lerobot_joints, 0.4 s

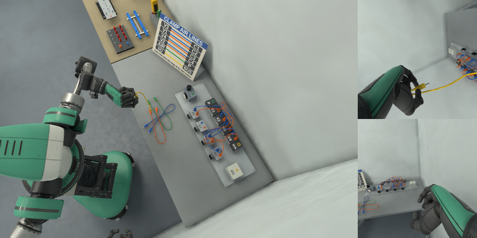R joints 78 109 -57 128 136 -40 13, 415 -258 322, 7 70 -71, 98 9 19, 13, tips 17 27 107, 17 67 108, 6 43 74, -10 41 66, -22 39 60. L joints 104 86 -39 131 83 -70 -40, 430 289 524, 86 42 -28, -43 90 1, 1, tips 18 -35 107, 18 -57 109, 6 -45 62, -10 -43 56, -22 -42 51. Torso joints 230. Base. Camera 646 -157 1425, -3 37 -93, 100 9 0
{"right_j1.pos": 77.6, "right_j2.pos": 109.1, "right_j3.pos": -57.2, "right_j4.pos": 127.5, "right_j5.pos": 135.7, "right_j6.pos": -39.9, "right_j7.pos": 13.1, "right_grip.pos": 14, "right_thumb_x.pos": 16.9, "right_thumb_y.pos": 26.9, "right_thumb_z.pos": 106.9, "right_index_x.pos": 17.4, "right_index_y.pos": 66.6, "right_index_z.pos": 107.7, "right_middle_x.pos": 6.1, "right_middle_y.pos": 43.4, "right_middle_z.pos": 74.0, "right_ring_x.pos": -10.0, "right_ring_y.pos": 40.5, "right_ring_z.pos": 66.3, "right_little_x.pos": -21.7, "right_little_y.pos": 39.3, "right_little_z.pos": 59.6, "left_j1.pos": 103.8, "left_j2.pos": 85.5, "left_j3.pos": -39.2, "left_j4.pos": 131.2, "left_j5.pos": 82.6, "left_j6.pos": -69.7, "left_j7.pos": -40.5, "left_grip.pos": 1, "left_thumb_x.pos": 17.9, "left_thumb_y.pos": -35.0, "left_thumb_z.pos": 106.9, "left_index_x.pos": 18.3, "left_index_y.pos": -56.5, "left_index_z.pos": 108.9, "left_middle_x.pos": 6.5, "left_middle_y.pos": -44.6, "left_middle_z.pos": 62.3, "left_ring_x.pos": -10.1, "left_ring_y.pos": -43.2, "left_ring_z.pos": 55.7, "left_little_x.pos": -22.1, "left_little_y.pos": -42.1, "left_little_z.pos": 50.8, "t1.pos": 229.7, "forward.pos": 0.0, "left.pos": 0.0, "turn_left.pos": 0.0}

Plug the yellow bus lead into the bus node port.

{"right_j1.pos": 77.5, "right_j2.pos": 109.0, "right_j3.pos": -57.3, "right_j4.pos": 127.5, "right_j5.pos": 135.7, "right_j6.pos": -39.9, "right_j7.pos": 13.1, "right_grip.pos": 14, "right_thumb_x.pos": 17.0, "right_thumb_y.pos": 26.5, "right_thumb_z.pos": 107.0, "right_index_x.pos": 17.4, "right_index_y.pos": 66.8, "right_index_z.pos": 107.5, "right_middle_x.pos": 6.3, "right_middle_y.pos": 43.4, "right_middle_z.pos": 74.0, "right_ring_x.pos": -10.1, "right_ring_y.pos": 40.5, "right_ring_z.pos": 65.9, "right_little_x.pos": -21.5, "right_little_y.pos": 39.1, "right_little_z.pos": 59.5, "left_j1.pos": 107.6, "left_j2.pos": 74.6, "left_j3.pos": -42.8, "left_j4.pos": 130.5, "left_j5.pos": 88.9, "left_j6.pos": -64.4, "left_j7.pos": -43.4, "left_grip.pos": 0, "left_thumb_x.pos": 18.0, "left_thumb_y.pos": -44.7, "left_thumb_z.pos": 102.0, "left_index_x.pos": 20.8, "left_index_y.pos": -45.2, "left_index_z.pos": 101.6, "left_middle_x.pos": 6.5, "left_middle_y.pos": -44.7, "left_middle_z.pos": 62.3, "left_ring_x.pos": -10.2, "left_ring_y.pos": -43.4, "left_ring_z.pos": 55.6, "left_little_x.pos": -21.7, "left_little_y.pos": -42.1, "left_little_z.pos": 50.7, "t1.pos": 230.0, "forward.pos": -0.1, "left.pos": 0.0, "turn_left.pos": 0.0}
